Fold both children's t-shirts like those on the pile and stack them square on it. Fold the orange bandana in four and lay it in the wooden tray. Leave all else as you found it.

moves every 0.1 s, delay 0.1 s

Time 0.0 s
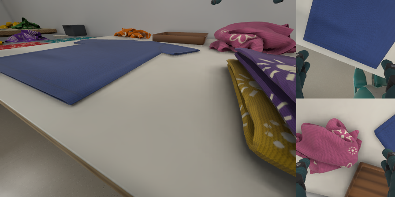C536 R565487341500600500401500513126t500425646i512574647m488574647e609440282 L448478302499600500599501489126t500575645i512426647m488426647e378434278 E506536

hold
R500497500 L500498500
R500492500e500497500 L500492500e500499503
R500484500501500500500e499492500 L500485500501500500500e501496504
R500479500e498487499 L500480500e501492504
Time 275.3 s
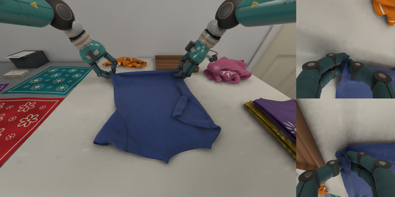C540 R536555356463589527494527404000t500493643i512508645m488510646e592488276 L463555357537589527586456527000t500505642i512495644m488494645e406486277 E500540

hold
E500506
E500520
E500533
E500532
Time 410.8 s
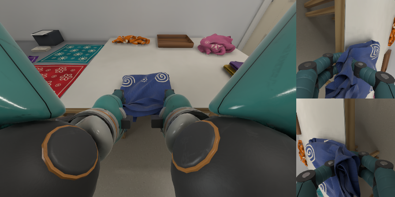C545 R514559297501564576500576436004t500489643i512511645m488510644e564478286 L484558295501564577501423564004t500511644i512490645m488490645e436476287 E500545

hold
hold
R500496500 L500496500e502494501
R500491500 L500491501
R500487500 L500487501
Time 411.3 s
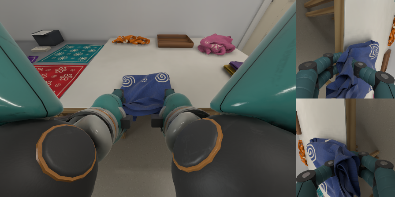C545 R514557297501564576500576436004t500490643i512511645m488510644e564478286 L484556295501564577501423564004t500510644i512490645m488490645e436475288 E500545

R500486500i500490496e501488502 L500486500
R500484501e501486502 L500485501
R500485501e502488501 L500485501
R500487501e502490501 L500487501
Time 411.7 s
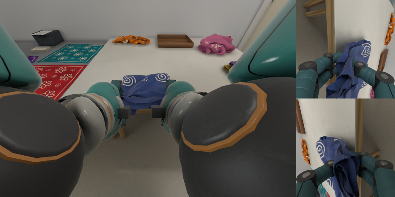C545 R514551297501565576500576435004t500490643i512510645m488510644e565473287 L484550296501564577501423564003t500510644i512490645m488490645e435470288 E500545

R500490501e501492501 L501489501
R500495500 L500494500
R500498500
L500500500
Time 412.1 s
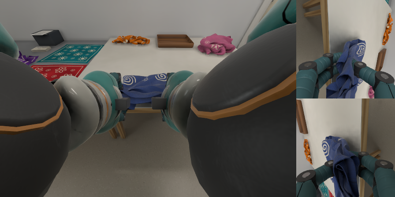C545 R514547297501565576500576435004t500490643i512510645m488510644e565469287 L484546296501564577501423564003t500510644i512490645m488490645e434467288 E500545

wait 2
R500500501 L500500501499500500500
R500496505498500500500 L500496506498500500500
R500492511496500500500 L500491511496500500500
R500489514495500500500 L500489513495500500500
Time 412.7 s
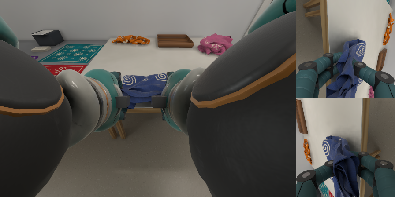C545 R514546299501566575500575434004t500490643i512510645m488510644e567466287 L484545298501566575501425566003t500510644i512490645m488490645e432463288 E500545

R500489514495500500500 L500489514494500500500
R500488515494500500500 L499488516494499500500
R501486516494500500500 L499486517494499499500e488476496
R501484518493500500500e512475496 L500484518493500499500
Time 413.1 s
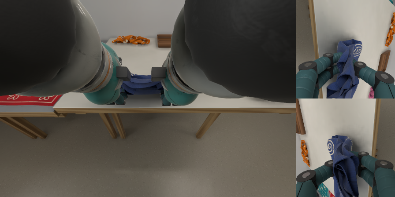C545 R514541305501572569500569428004t500490643i512510645m488510644e573458286 L484540304500572569500431572003t500510644i512490645m488490645e426454287 E500545

R500483519492500500500 L500482519492500500500
R500480519492500501500 L499480519492500500500
R501479520492500500500 L499478521492500500500
R501477523493500500500 L499476523492500500500
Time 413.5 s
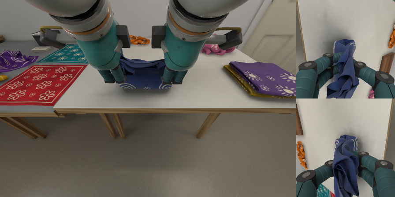C545 R514534312501579561499561421004t500490643i512510645m488510644e577450284 L484533311500579562501438579003t500510644i512490645m488490645e422446285 E500545

R500476524492500500500 L499475524493500499500
R500474523492500500500e504479494 L499474523493500499500
R500473521493500500500t500514494 L499474521492500500500
R501474516493500500500 L499474516493500500500e499483494
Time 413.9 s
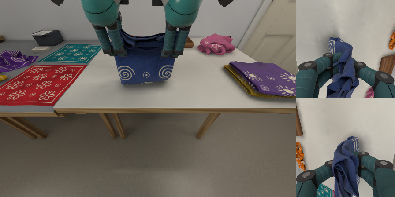C545 R514523322501586551499551414004t500490643i512510645m488510645e580441282 L484523321501585552501448585003t500510644i512490645m488490645e418437281 E500545

R501475511493500500500 L499474512493500500500e500485494
R501475506493500500500i500489496m500489496 L500475506493500500500
R500476502494500500500t500514493 L500475502494500500500
R500479499495500500500 L499478499495500500500i500512495
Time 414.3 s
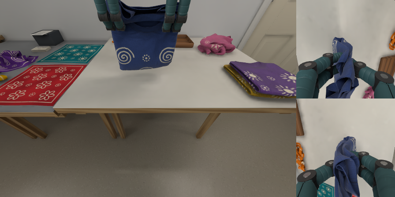C545 R514512327500591542499542409003t500490643i512511645m488511645e581435280 L484511326501591542501458591003t500510643i512490645m488490645e417430278 E500545

R500479499496500500500m500488495 L500479499496500500500
R501480498496500499500 L500481498496499500500
R500482497496500500500i500488495 L500482497496499500500
R500483496496501500500 L500483496496500500500
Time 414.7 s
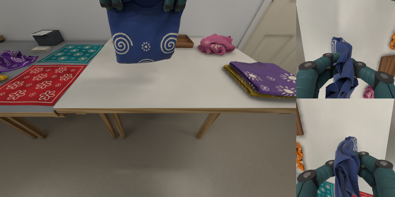C545 R514503326500594535500535406003t500490643i512511645m488511645e582432278 L484502325500594535501465594003t500510643i512490645m488490645e417427277 E500545

R500485496497501500500 L500485496497500500500
R500491497498500500500 L500490498
hold
hold
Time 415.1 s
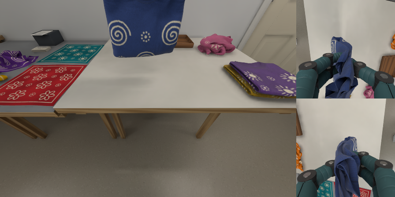C545 R514497324500595531499531405003t500490643i512511645m488511645e582429277 L484496323500595531501469595003t500510643i512490645m488490645e416425275 E500545

R500500501
hold
hold
L499500500
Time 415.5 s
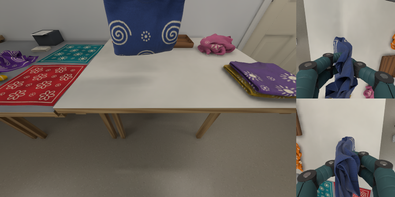C545 R515497325500595531499531405003t500490643i512511645m488511645e582429277 L484496324500595531501469595003t500510643i512490645m488490645e416425275 E500545

hold
hold
hold
hold
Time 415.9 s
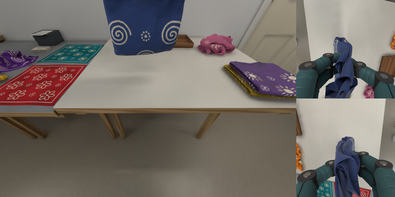C545 R514497325500595531499531405003t500490643i512511645m488511645e582429277 L484496324500595531501469595003t500510643i512490645m488489645e416425275 E500545

hold
hold
hold
hold
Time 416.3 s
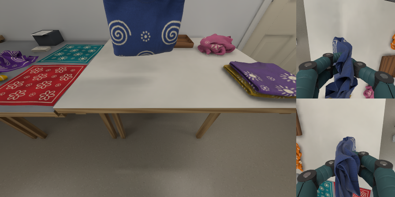C545 R514497325500595531499531405003t500490643i512511645m488511645e582429277 L484496324500595531501469595003t500510643i512490645m488489645e416425275 E500545

hold
hold
hold
R500501494499500500500 L500501494498500500500
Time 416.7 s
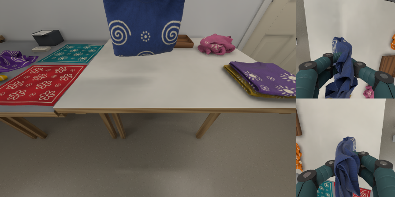C545 R514497325500595531499531405003t500490643i512511645m488511645e582429277 L484496324500595531501469595003t500510643i512490645m488489645e416425275 E500545

R500502487498500500500 L500502487497500500500
R501502483497500500500 L500503483497500500500
R501502482497500500500 L501503481497500500500e498495497
R500503480496500500500e502495497 L501503480496500500500
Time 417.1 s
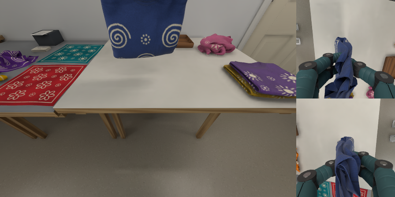C545 R514497320500596528499528404003t500490643i512511645m488511645e583429277 L484497319500596528501472596003t500510643i512490645m488489645e415425275 E500545

R500504478496500500500 L500503478496500500500
R500503476495500500500 L500502476495500500500
R500504473495500499500 L500504473494500500500
R500504471495500500500 L501505471494500500500
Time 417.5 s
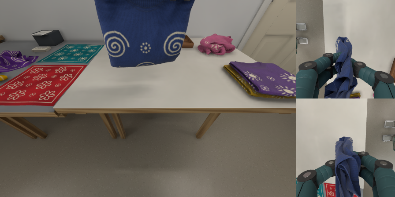C545 R514499309500598521499521402003t500490643i512511645m488511645e584427275 L483498307500598521501479598003t500509643i512490645m488489646e414423273 E500545

R500504471494500500500 L501504471495500499500
R501504470494500500500 L501504470495500499500
R501504470494500500500 L500504470494500500500
R500504471494500500500 L500504471494500500500
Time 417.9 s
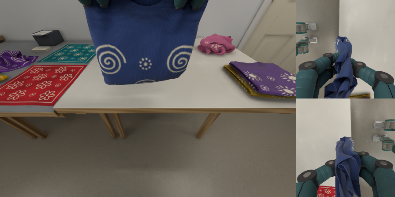C545 R514501295500599514499514401003t500490643i512511645m488511645e586427275 L483500294500599514501486599003t500509643i512490645m488489646e412422272 E500545

R500504473495500500500 L501504473495500500500
R500504475495500500500 L501504475495500500500e501496498
R500504477495500500500 L501503476495500500500
R500503479496500500500 L500503479496500500500
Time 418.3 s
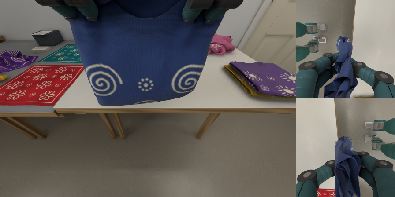C545 R514503283500600506499506400003t500490643i512511645m488511645e586427274 L483502282500600507501493600003t500509643i512490645m488489646e412421271 E500545

R500503481496500500500 L500503482496500500500
R500502483497500500500e498497499 L500502484496500500500
R500502486497500500500e498496499 L501502485497500500500
R500501492e499499500 L500501491
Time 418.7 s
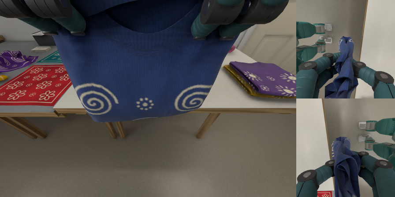C545 R514504275500600501499501400003t500490643i512511645m488511645e586426274 L483503274500600501501499600003t500509643i512490645m488489646e412421272 E500545

L500501497499500500500
L500500500
R500500500
hold
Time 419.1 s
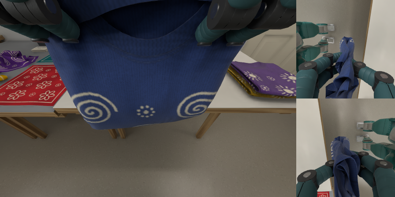C545 R514504274500600500499500400003t500491643i512511645m488511645e586426274 L483503272500600500501500600003t500509643i512490645m488489646e412421272 E500545

hold
hold
R500499500 L500499501
hold
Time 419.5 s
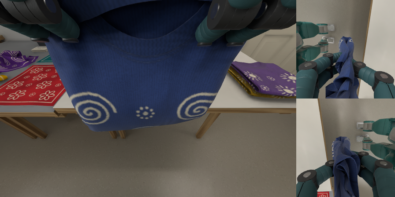C545 R514504274500600500499500400003t500491643i512511645m488511645e586426274 L483503272500600500501500600003t500509643i512490645m488489646e412421272 E500545

hold
hold
hold
B501498500
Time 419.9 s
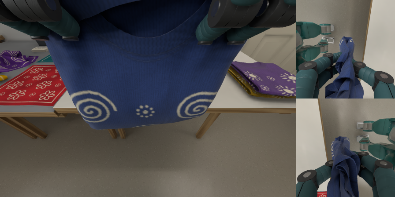C545 R514504274500600500499500400003t500491643i512511645m488511645e586426274 L483503273500600500501500600003t500509643i512490645m488489646e412421272 E500545

B502496500
L501500500 B503493500
B504489500
B505486500
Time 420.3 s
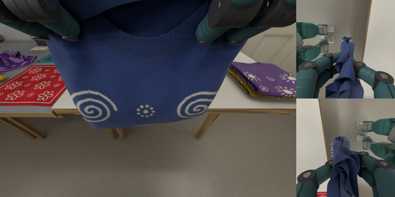C545 R514504274500600500499500400003t500491643i512511645m488511645e587426274 L483503273500600500501500600003t500509643i512490645m488489646e413421272 E500545

B505484500
B506481500
B508478500
B509476499
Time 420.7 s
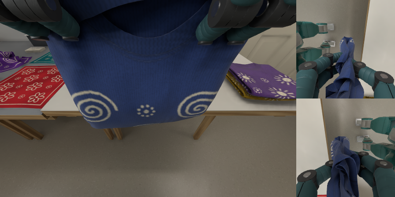C545 R514504274500600500499500400003t500491643i512511645m488511645e586426274 L483503273500600500501500600003t500509643i512490645m488489646e412421272 E500545

B510474499
B510472500
B511470500
B512468500
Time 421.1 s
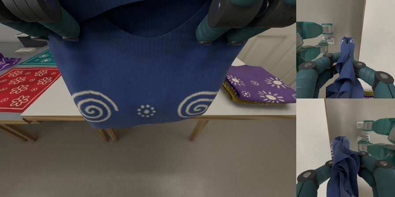C545 R514504274500600500499500400003t500491643i512511645m488511645e586426274 L483503273500600500501500600003t500509643i512490645m488489646e412421272 E500545

R501500500 B512466500
B513464500
B513463499
B513463499
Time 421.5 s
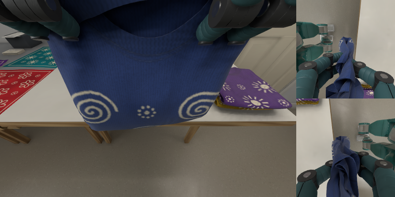C545 R514504273500600500499500400003t500491643i512511645m488511645e588426275 L483503273500600500501500600003t500509643i512490645m488489646e414421272 E500545

B514462500
B514462500
B514461499
B514461499
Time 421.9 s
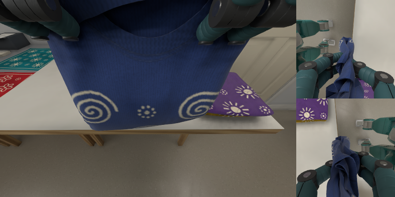C545 R514504273500600500499500400003t500491643i512511645m488511645e586426274 L483503273500600500501500600003t500509643i512490645m488489646e412421272 E500545

B514462500
B514462500
B514463500
B513464500
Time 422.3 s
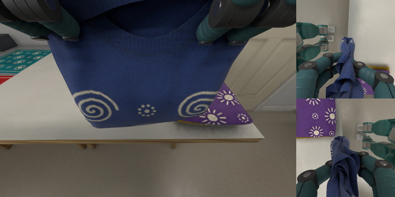C545 R514504273500600500499500400003t500491643i512511645m488511645e588426275 L483503273500600500501500600003t500509643i512490645m488489646e414421272 E500545

B512465499
B512466499
B512468500
B511470500
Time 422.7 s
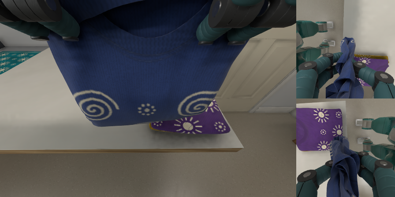C545 R514504273500600500499500400003t500491643i512511645m488511645e586426274 L483503273500600500501500600003t500509643i512490645m488489646e412421272 E500545

B510472500
B509474500
B509476500
B508479499
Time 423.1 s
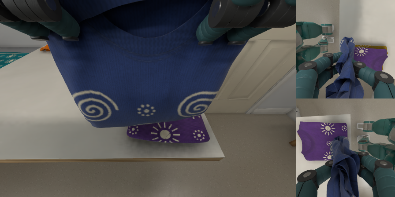C545 R514504273500600500499500400003t500491643i512511645m488511645e586426274 L483503273500600500501500600003t500509643i512490645m488489646e412421272 E500545

B507482499
B506484500
B504487500
B503490500
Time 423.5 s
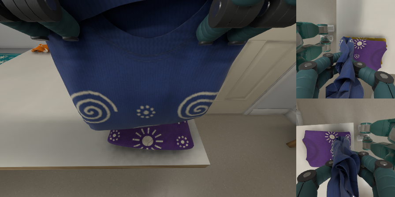C545 R514504273500600500499500400003t500491643i512511645m488511645e586426274 L483503273500600500501500600003t500509643i512490645m488489646e412421272 E500545

B503493500
hold
hold
hold
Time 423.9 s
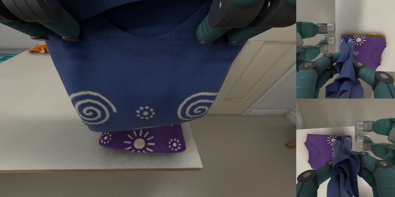C545 R514504273500600500499500400003t500491643i512511645m488511645e586426274 L483503273500600500501500600003t500509643i512490645m488489646e412421272 E500545

hold
hold
hold
hold
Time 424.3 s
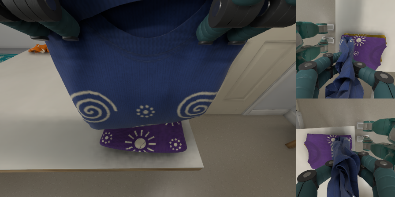C545 R514504273500600500499500400003t500491643i512511645m488511645e586426274 L483503273500600500501500600003t500509643i512490645m488489646e412421272 E500545

hold
hold
hold
hold
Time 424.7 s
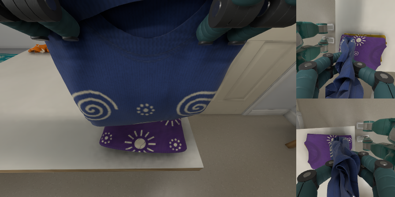C545 R514504273500600500499500400003t500491643i512511645m488511645e586426274 L483503273500600500501500600003t500509643i512490645m488489646e412421272 E500545

hold
hold
hold
hold
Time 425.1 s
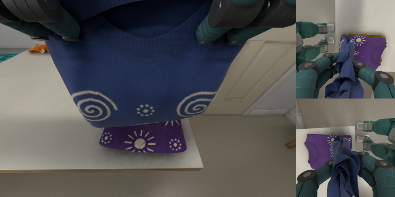C545 R514504273500600500499500400003t500491643i512511645m488511645e586426274 L483503273500600500501500600003t500509643i512490645m488489646e412421272 E500545

hold
hold
hold
hold
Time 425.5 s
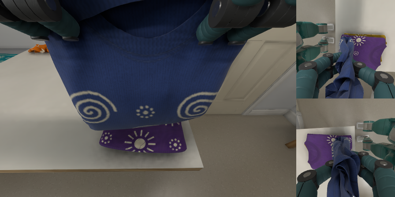C545 R514504273500600500499500400003t500491643i512511645m488511645e586426274 L483503273500600500501500600003t500509643i512490645m488489646e412421272 E500545

hold
R499503493 L499503493
R498507487499500500500 L498507487499500500500
R498510486499499500500 L498510486
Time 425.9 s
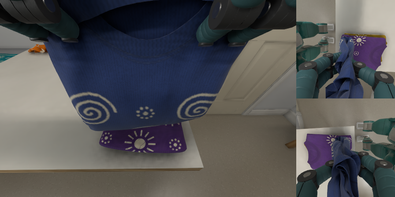C545 R514504272500600500499500400003t500491643i512511645m488511645e586426274 L483504271500600500501500600003t500509643i512490645m488489646e412421272 E500545

R498511489498499500500 L498511488498500500500
R499513492 L498513491
R499516495498500500500 L498515496498499499500
R499519500496500500500 L499519500496499500500
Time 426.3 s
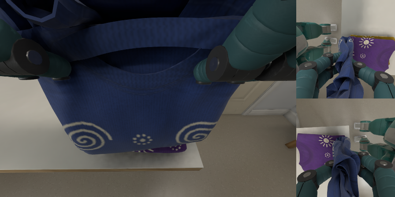C545 R513509267500600498500498400003t500491643i512511645m488511645e583428276 L482509266500600498501502600003t500509643i512490645m488489646e412423273 E500545

R499521504495500500500 L499522504495500500500
R500521508494500500500 L499522508494501500500
R500519511493500500500 L499519511493500500500
R500516515491500501500 L499516515491500500500
